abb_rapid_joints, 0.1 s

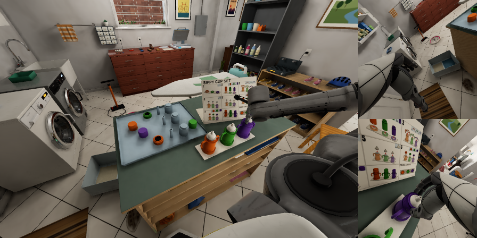R joints 78 115 -110 130 46 -72 123, 413 -640 133, 1 -5 -100, 24 -97 5, 46, tips 14 20 134, 26 82 136, 8 83 135, -11 43 71. L joints -14 73 41 134 77 -89 28, 423 527 249, 0 0 -100, -100 0 0, 104, tips 9 10 133, 25 -112 135, 6 -113 135, -11 -113 131. Torso joints 730. Base. Head -27 40. Camera 126 -33 579, 68 -35 -64, -45 -89 0
T_ROB_R: MoveAbsJ [78.0,114.5,-109.8,129.6,46.1,-72.5,123.1], vmax, fine, tool0;
T_ROB_R: g_MoveTo 46.2;
T_ROB_R: Set_thumb [13.5,19.9,134.0];
T_ROB_R: Set_index [25.7,81.9,135.6];
T_ROB_R: Set_middle [8.3,82.6,135.0];
T_ROB_R: Set_ring [-10.7,43.1,71.4];
T_ROB_L: MoveAbsJ [-13.8,72.5,41.2,134.1,77.2,-89.2,28.4], vmax, fine, tool0;
T_ROB_L: g_MoveTo 103.7;
T_ROB_L: Set_thumb [8.8,9.9,133.1];
T_ROB_L: Set_index [24.9,-112.5,134.8];
T_ROB_L: Set_middle [6.5,-112.6,135.3];
T_ROB_L: Set_ring [-11.4,-113.3,131.3];
Set_torso [729.9];
Set_base [0.0,0.0,0.0];
Set_head [-27.0,40.1];

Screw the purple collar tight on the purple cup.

T_ROB_R: MoveAbsJ [77.1,113.6,-111.1,128.4,47.4,-70.0,123.5], vmax, fine, tool0;
T_ROB_R: g_MoveTo 42.9;
T_ROB_R: Set_thumb [14.4,22.9,134.0];
T_ROB_R: Set_index [25.7,79.9,134.6];
T_ROB_R: Set_middle [6.8,83.3,140.4];
T_ROB_R: Set_ring [-10.8,43.1,71.5];
T_ROB_L: MoveAbsJ [-13.4,73.0,41.0,134.1,77.4,-89.3,28.9], vmax, fine, tool0;
Set_torso [728.4];
Set_base [-0.1,0.0,0.0];
